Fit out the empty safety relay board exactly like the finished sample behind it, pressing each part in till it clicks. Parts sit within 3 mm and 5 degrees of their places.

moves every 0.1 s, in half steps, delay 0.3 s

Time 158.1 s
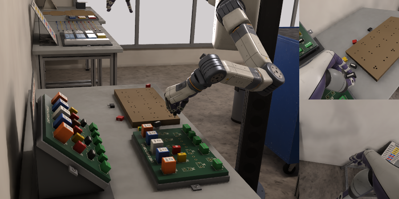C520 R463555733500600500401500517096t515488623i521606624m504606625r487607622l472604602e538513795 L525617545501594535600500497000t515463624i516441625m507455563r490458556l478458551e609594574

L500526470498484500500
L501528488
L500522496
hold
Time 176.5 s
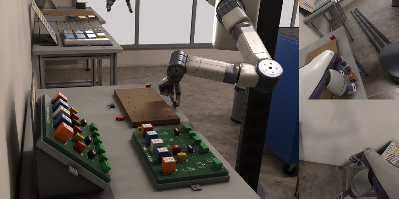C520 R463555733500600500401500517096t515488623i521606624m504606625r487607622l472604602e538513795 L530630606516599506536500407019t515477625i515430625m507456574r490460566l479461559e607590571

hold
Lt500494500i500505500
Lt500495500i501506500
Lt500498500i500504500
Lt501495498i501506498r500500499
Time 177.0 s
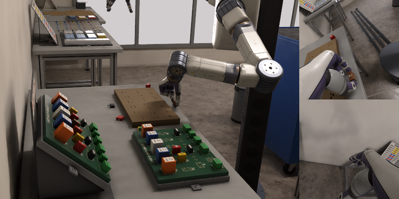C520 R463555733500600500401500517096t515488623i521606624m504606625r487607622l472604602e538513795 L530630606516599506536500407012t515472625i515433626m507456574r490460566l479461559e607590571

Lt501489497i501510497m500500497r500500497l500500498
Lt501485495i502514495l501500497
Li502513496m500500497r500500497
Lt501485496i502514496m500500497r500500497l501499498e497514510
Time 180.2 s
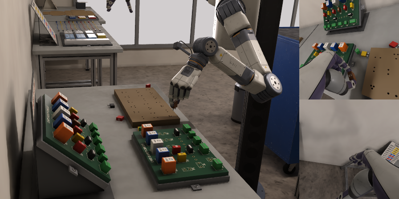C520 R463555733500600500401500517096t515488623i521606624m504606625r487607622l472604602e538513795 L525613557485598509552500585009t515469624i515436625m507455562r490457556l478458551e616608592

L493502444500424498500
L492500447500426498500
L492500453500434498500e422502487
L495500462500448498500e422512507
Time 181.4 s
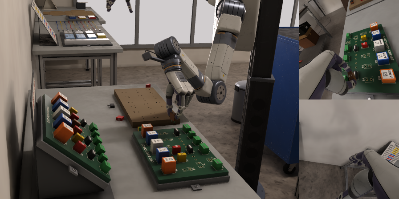C520 R463555733500600500401500517096t515488623i521606624m504606625r487607622l472604602e538513795 L522613530487598489434500575009t515469624i515436625m507455562r490457556l478458551e564617599

L491506445498424498500e390410487
L493508446498428498500e402396476
L494510448498434500500e425390461
L492512455498440500500e451388447
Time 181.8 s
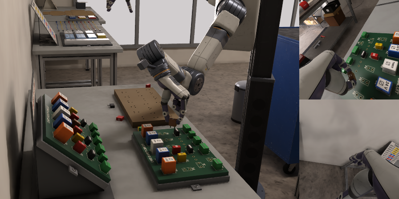C520 R463555733500600500401500517096t515488623i521606624m504606625r487607622l472604602e538513795 L521614519495599484406500533009t515469624i515436625m507455562r490457556l478458551e541606599

L493516463500450500500e479398440
L494520468500460500500e504414437
L496524480500474500500e516446452
L499524490498486500500e513476472
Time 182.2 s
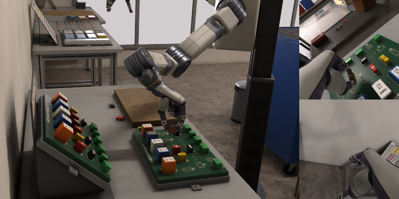C520 R463555733500600500401500517096t515488623i521606624m504606625r487607622l472604602e538513795 L520616510502598483401501490009t515469624i515436625m507455562r490457556l478458551e526585592

L500518498
hold
hold
hold
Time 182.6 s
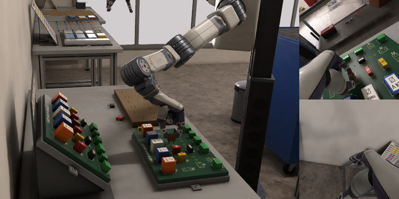C520 R463555732500600500401500517096t515488623i521606624m504606625r487607622l472604602e538513795 L520620506505598483404501474009t515469624i515436625m507455562r490457556l478458551e527573583

hold
L500504498500498502500
L500508496
L502510496
L500510498500498500500
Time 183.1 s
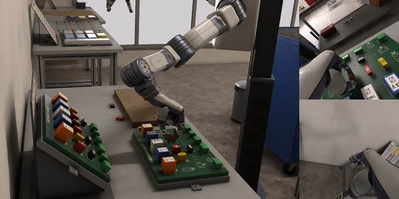C520 R463555733500600500401500517096t515488623i521606624m504606625r487607622l472604602e538513795 L520621506505598483403500474009t515469624i515436625m507455562r490457556l478458551e527573583

L500512500
L500512500
L500510500
hold
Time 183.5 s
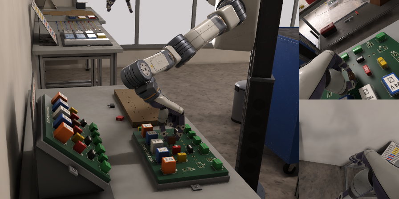C520 R463555733500600500401500517096t515488623i521606624m504606625r487607622l472604602e538513795 L520623505505598483404500473009t515469624i515436625m507455562r490457556l478458551e528573581

hold
L500512500t502484495i503517494
L500520500t502479493i504522492
L498526500i504522492
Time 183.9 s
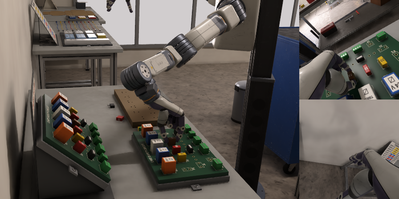C520 R463555733500600500401500517096t515488623i521606624m504606625r487607622l472604602e538513795 L520624506505598483404500472009t515469624i515436625m507455562r490457556l478458551e529572581

L498528500t502478492
L498522498
hold
hold
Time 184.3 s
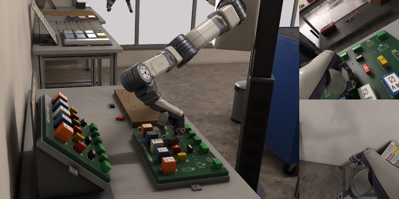C520 R463555733500600500401500517096t515488623i521606624m504606625r487607622l472604602e538513795 L520625506505598482404500472009t516469624i516437625m507455562r490457556l478458551e530573580

hold
L498508498t501481494i502518494
L498496498t501483495i502516495
L498496498t501485496i502514496
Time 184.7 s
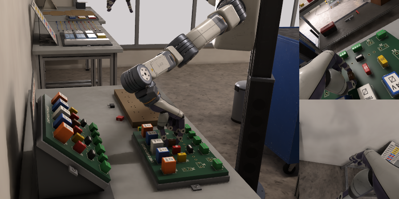C520 R463555733500600500401500517096t515488623i521606624m504606625r487607622l472604602e538513795 L520626506505598482404500472009t516470624i516437625m507455562r490457556l478458551e530572580

Lt501487496i502513496
Lt501488497i502513496
L500498500t501489497i502512496
Li502512497
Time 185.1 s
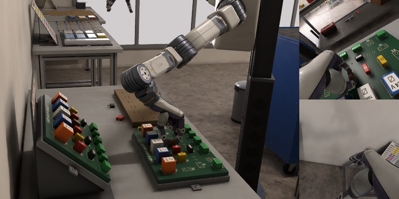C520 R463555732500600500401500517096t515488623i521606624m504606625r487607622l472604602e538513795 L520625505505598483404500472009t515469624i515436625m507455562r490457556l478458551e529573581

Lt501489497
Lt501495499i501506499
L500500500t500501500i500501500
L498488500t500502500i500498500
L498468500t500504500i500496500
L490446515502508502500
L475434539504522502500e448514567
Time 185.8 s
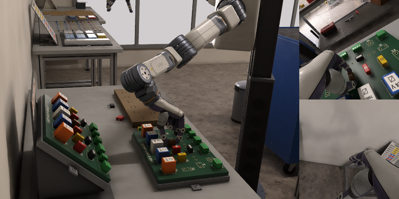C520 R463555733500600500401500517096t515488623i521606624m504606625r487607622l472604602e538513795 L520625506505598483404500472011t515471624i515435626m507455562r490457556l478458551e529573581

L456440568508538501500t500502500m500501505r500502504l500501501e422510602
L443456592512548501500m500501506r500501504l500502505e411496630
L438482602516554498500m499500506r500502507l500501504e424498634
L434502607516556498500m499500506r500500504l500501503e445512632
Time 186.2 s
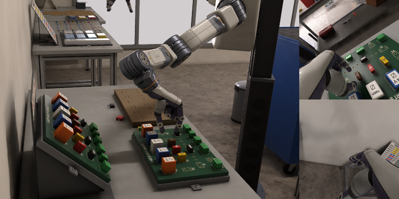C520 R463555732500600500401500517096t515488623i521606624m504606625r487607622l472604602e538513795 L517614510502599484402499481016t515474624i516431626m507455562r490457556l478459551e524574586

L441524596514552496500m500501505r500500503l501500502e471526610
L449542581512544497500i499500500m500501504r500500502
L463554557510532497500m500500502r500500502l501500502
L474558537506520497500m500500502r500500502l500500502
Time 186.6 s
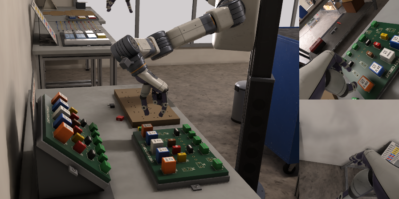C520 R463556733500600500401500517096t515488623i521606624m504606625r487607622l472604602e538513795 L505611529498600494401499516017t515475624i516431626m506456571r490459562l478460556e510574611

L486550520504510498500r500500502
L495538507r500501501l500500502
L498524502500502500500r500501501
hold
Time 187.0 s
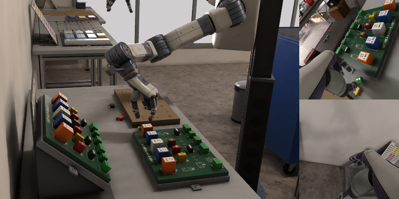C520 R463555733500600500401500517096t515488623i521606624m504606625r487607622l472604602e538513795 L498621540500600499406500535017t515475624i515430626m506457574r490459565l479460558e509581625

hold
hold
hold
L502510500i500502500
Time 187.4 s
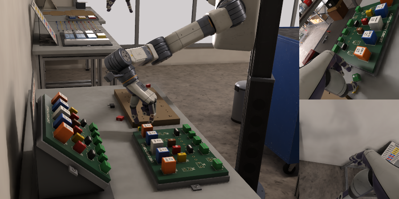C520 R463555733500600500401500517096t515488623i521606624m504606625r487607622l472604602e538513795 L498625541500600500407500536017t515475624i515430626m506457574r490460566l479461560e510583626

L502518500t500495499i501507498m500500499r500500499l500500499
L502524500t500497500i500503500m499500500r499500500l500501500
L500524500t500496499i500504499r500500499
L500520500t501494499i501507499m500500497r500500497l501500498
L500514500t500501500i500499500m500500501r500500501l501500500
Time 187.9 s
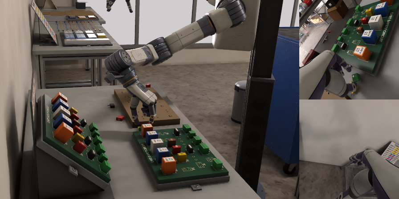C520 R463555733500600500401500517096t515488623i521606624m504606625r487607622l472604602e538513795 L498627541500600500407500536015t515475624i515433625m506457574r490460566l479461559e511584626

Lm500500501r500500501
Lt499503501
hold
hold
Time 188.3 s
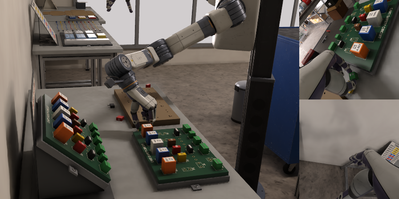C520 R463555733500600500401500517096t515488623i521606624m504606625r487607622l472604602e538513795 L498631541500600500407500536007t516470623i516438625m506457572r490460564l479461558e511585625

Lt500494500i500504500
hold
Lt500494500i500505500
Lt500495500i500505500
Lt500497499i500504499
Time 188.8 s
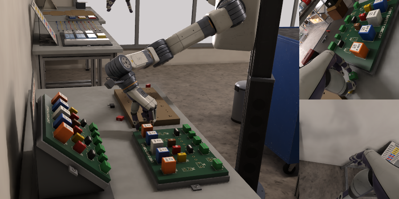C520 R463555733500600500401500517096t515488623i521606624m504606625r487607622l472604602e538513795 L498631541500600500407500536009t515470624i516436625m506457574r490460566l479461559e512585625

Lt501492497i501509497m500500498r500500498l500499498
Lt501486495i502513495m500500497r500500497l500500497
Lm500500497
L500496500t501485496i502513496m500500497r500500497l501500497
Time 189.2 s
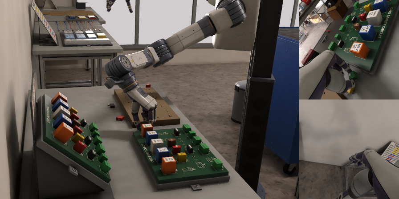C520 R463555733500600500401500517096t515488623i521606624m504606625r487607622l472604602e538513795 L498631541500600500407500536005t515468625i515438626m506457574r490460566l479461559e511585625

L500488500m500500497r500500497
L500474500500502500500m500500497l501499498
L502458498500504500500m500500497r500500497l500500498
L507438489500512500500
